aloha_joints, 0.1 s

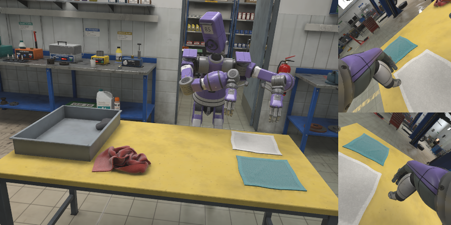R joints 100 2 -68 93 30 -108 79, 539 86 966, 2 0 -100, 98 -18 2, 30, tips 15 24 124, 21 69 125, 4 69 125, -13 70 121. L joints 93 64 -57 101 67 -66 24, 578 304 964, 1 -1 -100, -99 17 -2, 30, tips 15 -24 124, 21 -69 125, 4 -69 125, -13 -70 121. Torso joints 396. Base. Camera 1998 -135 1453, -94 -9 -33, -11 99 5
[1.628, 1.125, -0.992, 1.755, 1.165, -1.155, 0.421, 0.31, 0.015, -0.024, 0.124, 0.021, -0.069, 0.125, 0.004, -0.069, 0.125, -0.013, -0.070, 0.121, 1.738, 0.038, -1.185, 1.618, 0.523, -1.890, 1.380, 0.32, 0.015, 0.024, 0.124, 0.021, 0.069, 0.125, 0.004, 0.069, 0.125, -0.013, 0.070, 0.121, 0.396, 0.000, 0.000, 0.000]

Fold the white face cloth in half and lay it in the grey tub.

[1.630, 1.118, -0.994, 1.746, 1.163, -1.158, 0.417, 0.31, 0.015, -0.024, 0.124, 0.021, -0.069, 0.125, 0.004, -0.070, 0.125, -0.012, -0.069, 0.122, 1.737, 0.038, -1.184, 1.612, 0.523, -1.884, 1.378, 0.32, 0.016, 0.023, 0.124, 0.021, 0.069, 0.125, 0.004, 0.070, 0.125, -0.013, 0.070, 0.122, 0.396, -0.022, -0.002, 0.071]
